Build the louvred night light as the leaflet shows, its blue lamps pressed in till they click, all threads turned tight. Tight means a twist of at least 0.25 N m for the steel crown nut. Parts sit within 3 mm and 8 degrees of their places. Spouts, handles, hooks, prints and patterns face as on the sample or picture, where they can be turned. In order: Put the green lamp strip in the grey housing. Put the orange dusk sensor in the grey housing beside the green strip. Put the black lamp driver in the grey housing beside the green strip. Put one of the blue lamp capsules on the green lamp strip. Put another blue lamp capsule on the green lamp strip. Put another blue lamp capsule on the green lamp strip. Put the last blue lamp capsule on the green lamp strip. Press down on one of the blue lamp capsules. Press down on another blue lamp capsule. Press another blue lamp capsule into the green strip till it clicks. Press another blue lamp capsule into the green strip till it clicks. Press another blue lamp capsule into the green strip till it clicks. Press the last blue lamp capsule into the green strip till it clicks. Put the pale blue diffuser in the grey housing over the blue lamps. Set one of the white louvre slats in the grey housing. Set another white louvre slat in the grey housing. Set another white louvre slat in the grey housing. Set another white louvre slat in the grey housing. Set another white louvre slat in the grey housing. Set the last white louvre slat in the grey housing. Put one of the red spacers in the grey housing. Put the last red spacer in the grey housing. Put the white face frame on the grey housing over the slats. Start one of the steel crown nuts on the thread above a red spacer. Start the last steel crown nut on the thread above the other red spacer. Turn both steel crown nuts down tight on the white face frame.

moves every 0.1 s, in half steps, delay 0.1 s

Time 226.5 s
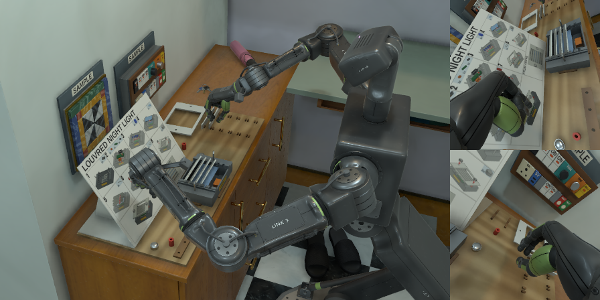C537 R494762644488599503407487535009t515535624i524559625m506558625r490540566l479539559e588700670 L452756537500600501518501402000t521456580i518454624m506456574r490460566l477461560e504729462

R481528596494498476500e477494493
R476534592496498477500e463502490
R476540587495498479500
R478542581494498481500
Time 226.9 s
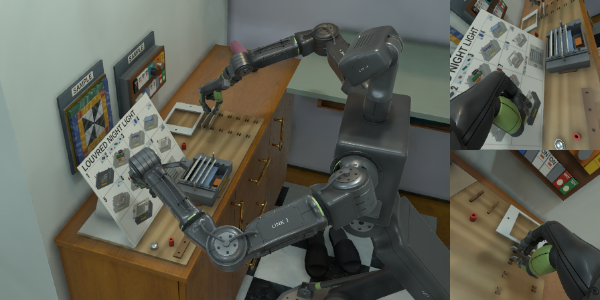C537 R490769665505600498406505534009t515535624i524559625m506558625r490540566l479539559e585699669 L452756537500600501518501402000t521456580i518454624m506456574r490460566l477461560e504729462

R482534572496500483500
R487524553498500489500
R492514533498498493500
R496506516500500496500
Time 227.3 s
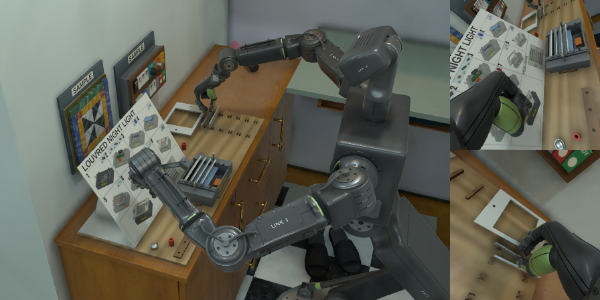C537 R487777679516599494407517532009t515535624i524559625m506558625r490540566l479539559e574704665 L452756537500600501518500402000t521456580i518454624m506456574r490460566l477461560e504729462

R500500504501500498500
hold
hold
hold
hold
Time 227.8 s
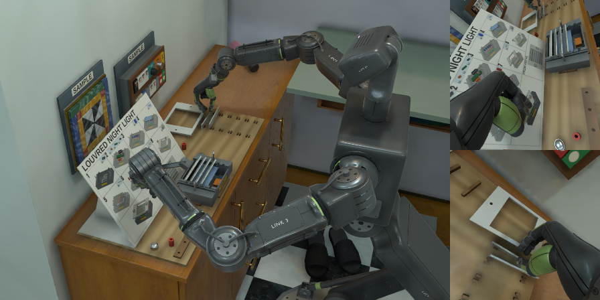C537 R487777680517598494407518532009t515535624i524559625m506558625r490540566l479539559e573705665 L452756537500600501518500402000t521456580i518454624m506456574r490460566l477461560e504729462

hold
R501496496
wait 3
R501514498
R501528498
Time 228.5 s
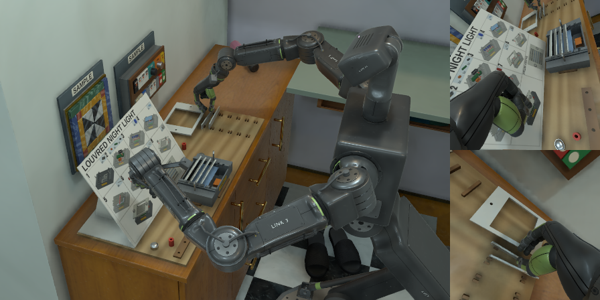C537 R487777680517598494407518532009t515535624i524559625m506558625r490540566l479539559e573705665 L452756537500600501518501402000t521456580i518454624m506456574r490460566l477461560e504729462

R501534498
R501526498
R503514497
hold
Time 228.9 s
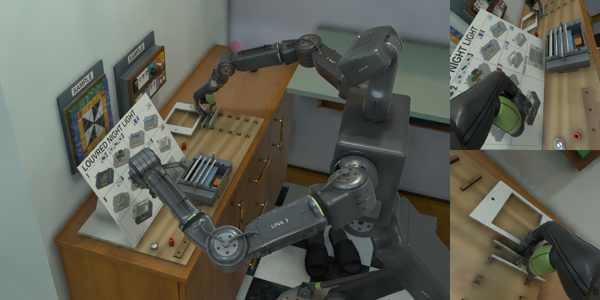C537 R486784680517598494407518532009t515535624i524559625m506558625r490540566l479539559e572708664 L452756537500600501518500402000t521456580i518454624m506456574r490460566l477461560e504729462

Rm500501500
R501500498t500504500i500495500m500495500
hold
R501498498t500504500i500494500
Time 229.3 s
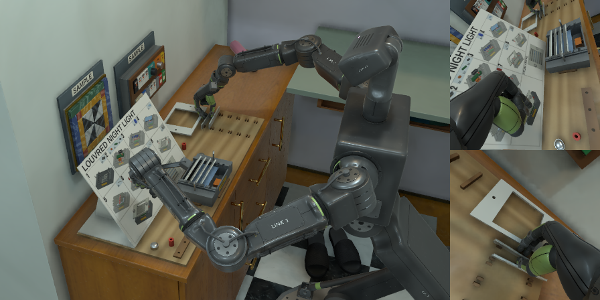C537 R487784680517598495407518532007t515535624i524558626m506557625r490540566l479539559e572708664 L452756537500600501518501402000t521456580i518454624m506456574r490460566l477461560e504729462

Rt500501500i500496500m500499500
Rt501508497i499496498m500497498r500500499l500500499
Rt502516494i498493496m499493496r500500497l500500497
R503494499t502521491i498491495m499491495
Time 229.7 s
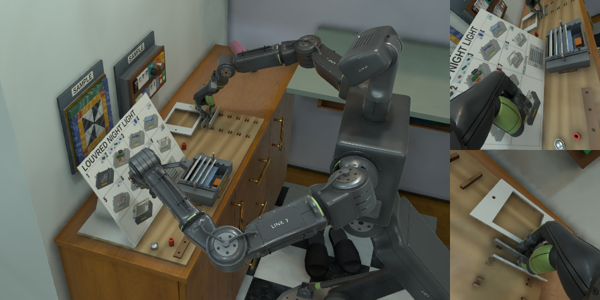C537 R486784680517598494407518532001t515537624i524553626m506554625r490540566l479539559e572708664 L452756537500600501518501402000t521456580i518454624m506456574r490460566l477461560e504729462

R503478499r500500497e499484497
R501460498m500490495r500500497l501501498e498478499
R501454496i497490496l501501498
R503462497t502518493r500500497l501501498
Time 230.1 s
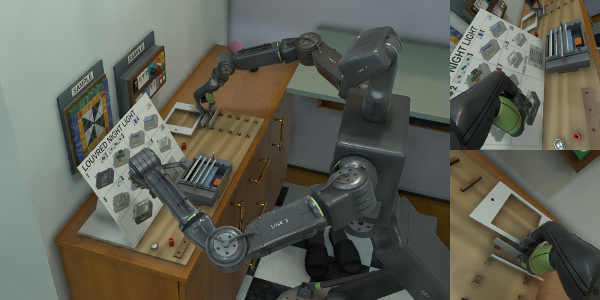C537 R486781680517598494407518532000t515540623i524553625m506553625r490540562l479539556e573706665 L452756537500600500518500402000t521456580i518454624m506456574r490460566l477461560e504730462

R503478499r500500497l500500498
hold
Rr500501497l500500498
hold
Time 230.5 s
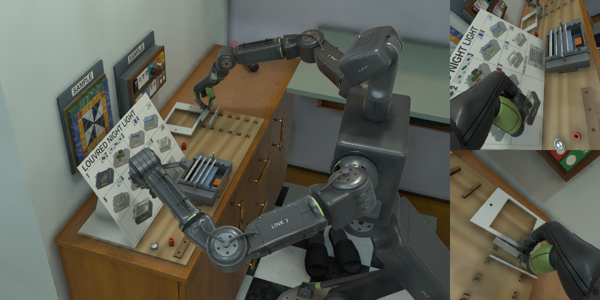C537 R486776680517598494407518532000t515540624i523553625m507553625r490540558l479540553e573704665 L452756537500600501518500402000t521456580i518454624m506456574r490460566l477461560e504729462

R504496495
R512492479503500503500r499501499l500501499
R521486461505502508500
R533478435505500515500
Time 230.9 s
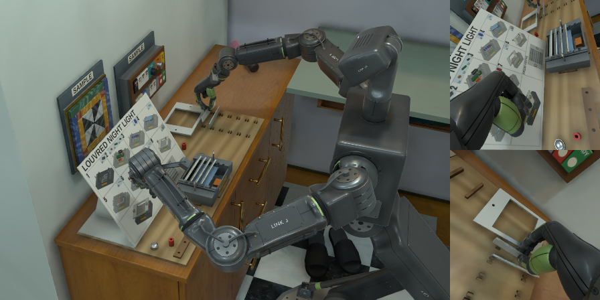C537 R488775677516599496407516533000t515540624i523553625m507553625r490541557l479541552e575703666 L452756537500600501518500402000t521456580i518454624m506456574r490460566l477461560e504729462

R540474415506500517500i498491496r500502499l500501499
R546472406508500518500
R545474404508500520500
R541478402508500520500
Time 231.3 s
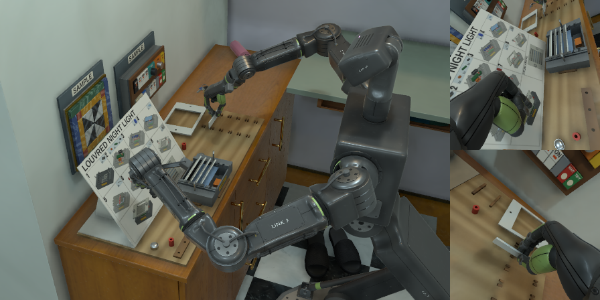C537 R496770660502600501406502533000t515540624i523553625m507553625r490543556l478542551e587700670 L452756537500600501518501402000t521456580i518454624m506456574r490460566l477461560e504729462

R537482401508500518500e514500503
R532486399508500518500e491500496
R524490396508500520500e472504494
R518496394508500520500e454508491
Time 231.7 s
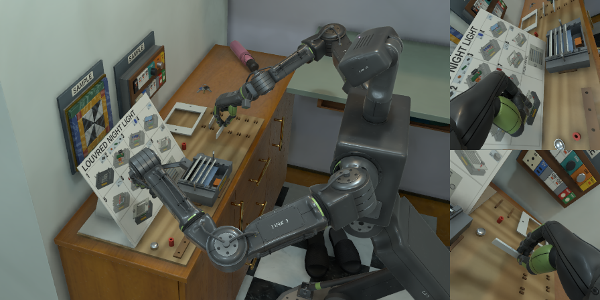C537 R502767639488599508407486533000t516543623i523551624m507550623r490543556l478542551e591700671 L452756537500600501518500402000t521456580i518454624m506456574r490460566l477461560e504730462

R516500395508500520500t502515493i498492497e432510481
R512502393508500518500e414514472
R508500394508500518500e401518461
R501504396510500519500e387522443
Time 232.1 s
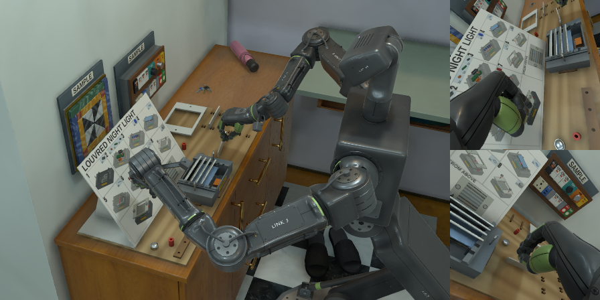C537 R504767617474596514410471531000t516544622i523551624m507550623r490543556l478542551e578703667 L452756537500600501518500402000t521456580i518454624m506456574r490460566l477461560e504729462

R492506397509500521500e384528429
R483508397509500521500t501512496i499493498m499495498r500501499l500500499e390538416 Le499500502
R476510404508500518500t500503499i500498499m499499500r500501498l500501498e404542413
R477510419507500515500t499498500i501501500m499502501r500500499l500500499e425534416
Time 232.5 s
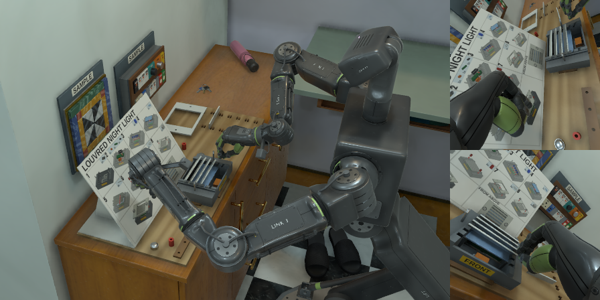C537 R501768596460590520415456529000t516543623i523551625m507550624r490544555l478542550e554709652 L452756537500600501518501402000t521456580i518454624m506456574r490460566l477461560e504730462

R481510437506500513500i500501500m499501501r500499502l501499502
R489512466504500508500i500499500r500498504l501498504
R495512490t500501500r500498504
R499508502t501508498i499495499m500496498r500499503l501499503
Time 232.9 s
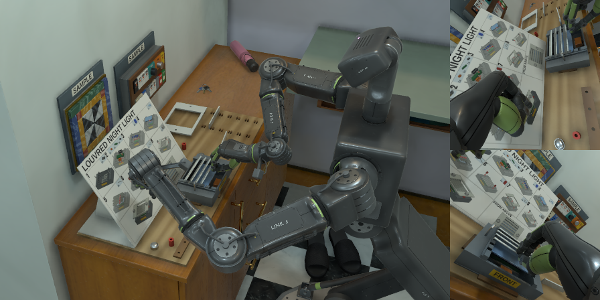C537 R496771584454585524419449527000t515541623i524552625m506552625r490542557l478541552e542715638 L452756536500600501518501402000t521456580i518454624m506456574r490460566l477461560e504730462

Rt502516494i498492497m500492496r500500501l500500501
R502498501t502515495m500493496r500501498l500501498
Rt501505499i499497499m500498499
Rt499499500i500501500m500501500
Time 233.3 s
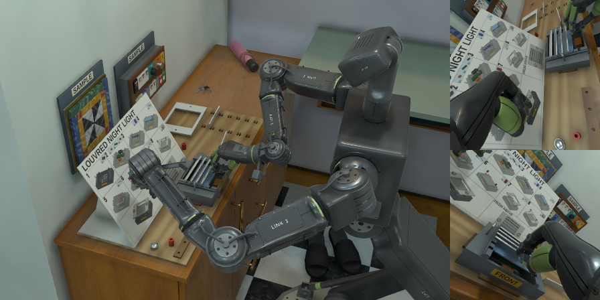C537 R496771585454585524419449527000t515544623i524550625m506550624r490542558l478541553e542716637 L452756537500600501518501402000t521456580i518454624m506456574r490460566l477461560e504730462

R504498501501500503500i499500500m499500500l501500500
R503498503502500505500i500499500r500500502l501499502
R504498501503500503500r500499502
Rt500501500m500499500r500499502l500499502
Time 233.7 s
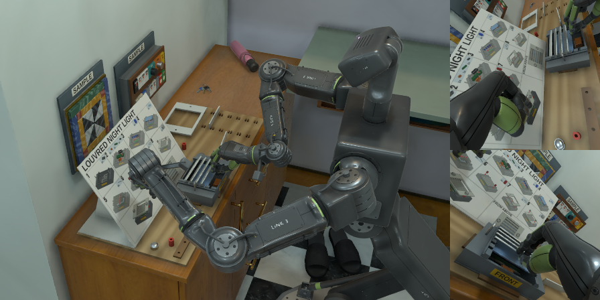C537 R496771585452584524420447526000t515542623i524552625m506551624r490542558l479541553e542717637 L452756536500600501518501402000t521456580i518454624m506456574r490460566l477461560e504730462

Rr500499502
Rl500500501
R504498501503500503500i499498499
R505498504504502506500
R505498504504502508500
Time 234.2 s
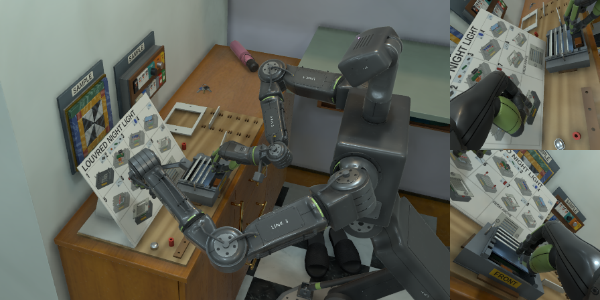C537 R497771585451583526420445525000t515542623i524551625m506551625r490541560l479540554e541717637 L452756537500600501518501402000t521456580i518454624m506456574r490460566l477461560e504730462

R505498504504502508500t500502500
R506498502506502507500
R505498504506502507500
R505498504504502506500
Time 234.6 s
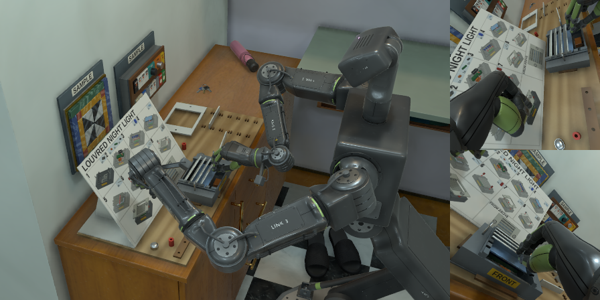C537 R497771586447579530424440524000t515542624i524551625m506551625r490541560l479540554e541718635 L452756537500600501518501402000t521456580i518454624m506456574r490460566l477461560e504730462

R507498505504502506500
R505498504504502506500
R503502503504502506500
R499510504
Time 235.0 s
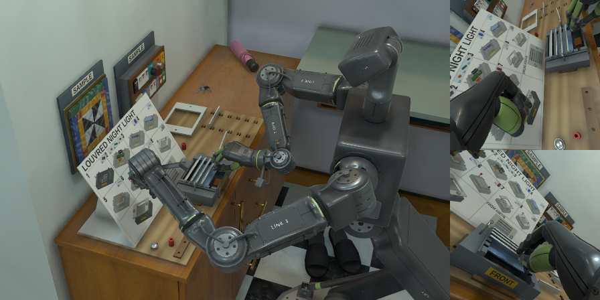C537 R497771587444576533427436523000t515542624i524551625m506551625r490541560l479540554e540719633 L452756537500600501518501402000t521456580i518454624m506456574r490460566l477461560e504730462

R494512504
R497506503
R500502500
R500502500497498501500
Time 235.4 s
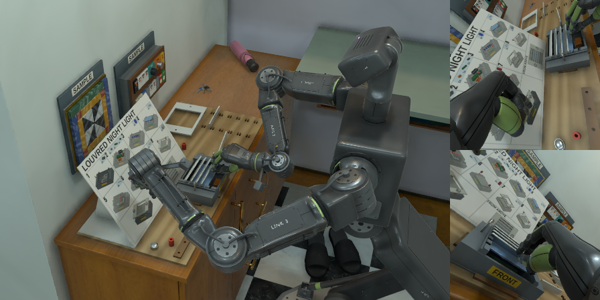C537 R496773587444575534427435523000t515542624i524551625m506551625r490541560l479540554e540721633 L452756537500600501518501402000t521456580i518454624m506456574r490460566l477461560e504730462

R499504502495496502500
R500504504495496502500
R500504504495498502500
hold
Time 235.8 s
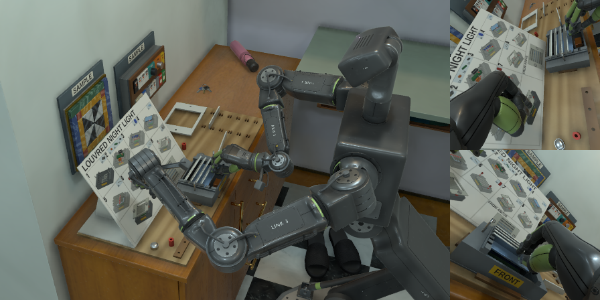C537 R496774587442576530428435523000t515542624i524551625m506551625r490541560l479540554e541721635 L452756537500600501518501402000t521456580i518454624m506456574r490460566l477461560e504730462

R502498501
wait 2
Rl500500501
Rt500499500i500502500m501502500r500500502l500500502
Rt500494500i500506500m501507500r500498503l500500503
Rt500492501i501508501m500508501r500498504
Ri500506500m500506500
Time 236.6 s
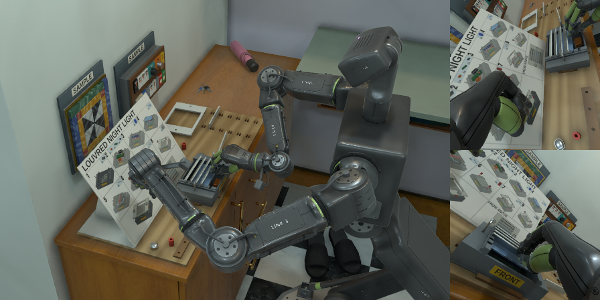C537 R496774587442576530428435524000t515541624i524553625m506553625r491541562l478540556e541721635 L452756536500600501518501402000t521456580i518454624m506456574r490460566l477461560e504730462

Rm500503500l500500501
Rr500501502l501499502
hold
R506494500l500499501e498494499
R513484499e497488501
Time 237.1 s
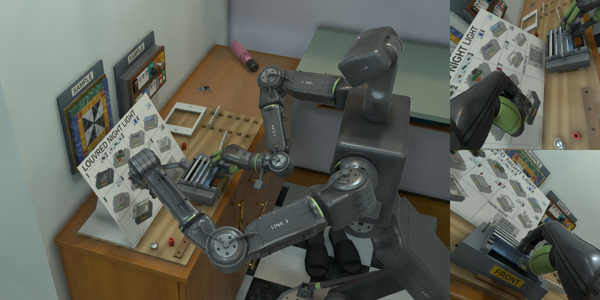C537 R496774587442576530428435524010t515534625i524559625m506559625r491540566l479539559e541721635 L452756536500600501518501402000t521456580i518454624m506456574r490460566l477461560e504730462

R519474511499498497500t500503499m500499500e508478518
R519472548495498490500t501508498i500497499m500497499r499500498l500500499e534458558
R517472585492498482500t500503499i500499500m500499500r499500500l501500500e568444592
R516472606491498479500t501507498i499497499m500497499r500500498l501500499e598436609 Le499500502
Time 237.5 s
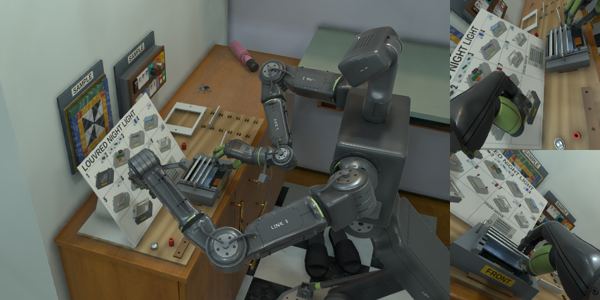C537 R499770591444578528426438524006t515537624i524558625m506558625r490540566l478539559e544716640 L452756536500600501518501402000t521456580i518454624m506456574r490460566l477461560e504730462

R513474614491498479500t499496501i500501501m500501501r500500501l500500501e617436604
R509480614489498479500e634450593
R505484613489498479500m500501501l500500501e645480580
R500490613489498479500e638488560
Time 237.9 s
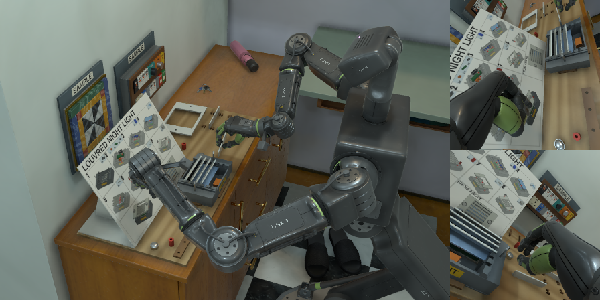C537 R502766614457588521417452528005t515538624i523558625m506558625r490540566l478539559e568704662 L452756537500600501518501402000t521456580i518454624m506456574r490460566l477461560e504730462

R495494616491496479500e616492537
R491498614491496478500e595498525
R488502613491498478500
R484510611491498479500
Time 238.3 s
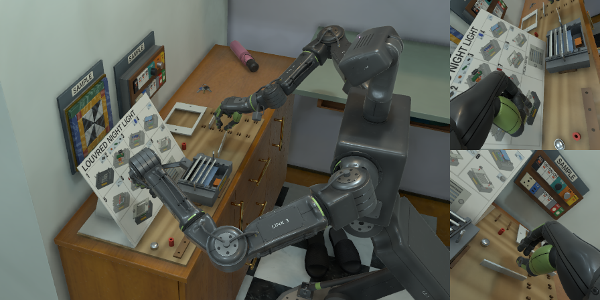C537 R502766638471595513410469529007t515536624i524558626m506558625r490540566l479539560e593702671 L452756537500600501518501402000t521456580i518454624m506456574r490460566l477461560e504729462

R481518608491496479500e515502501
R477526607491496478500e490502498
R477532602491498478500
R476530593492498480500
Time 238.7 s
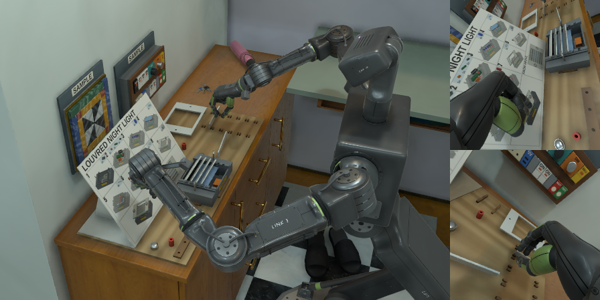C537 R498770662487599505405486529007t515536624i524558626m506558625r490540566l479539560e597702672 L452756537500600500518500402000t521456580i518454624m506456574r490460566l477461560e504730462

R479528580494498483500e458512493
R485520556496498488500e466516494
R494512534e476508495
R497502514501500498500
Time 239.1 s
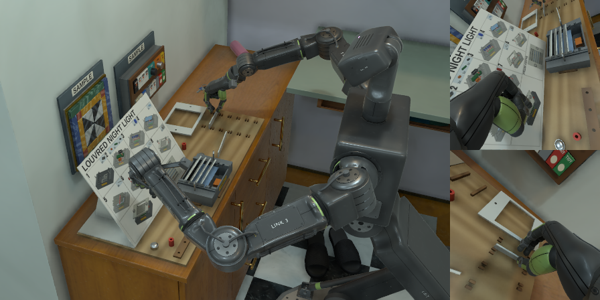C537 R494777679500600500404500528007t515536624i524558626m506558625r490540566l479539560e589704670 L452756537500600500518500402000t521456580i518454624m506456574r490460566l477461560e504730462

hold
R503498499500500500500
R503496499
hold
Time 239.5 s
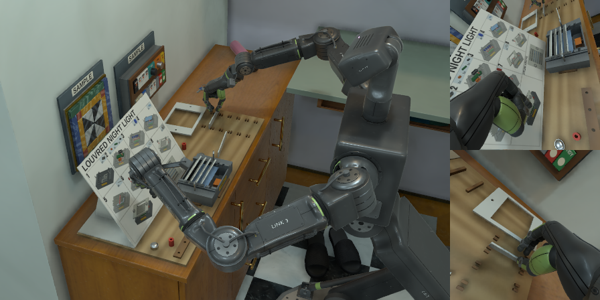C537 R493777681501600500404501528007t515536624i524558626m506558625r490540566l479539560e588704670 L452756537500600501518501402000t521456580i518454624m506456574r490460566l477461560e504730462

R502496488
R507498469
R514498441500498500500
R517496415500496500500
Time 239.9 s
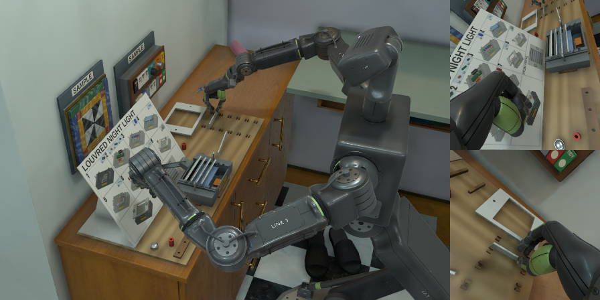C537 R494777677501600500404501528007t515536624i524558626m506558625r490540566l479539560e589703670 L452756537500600500518500402000t521456580i518454624m506456574r490460566l477461560e504730462

R519496398500494500500
R520496390500494500500e496494499
R521498393500494500500e491492496
R518498400
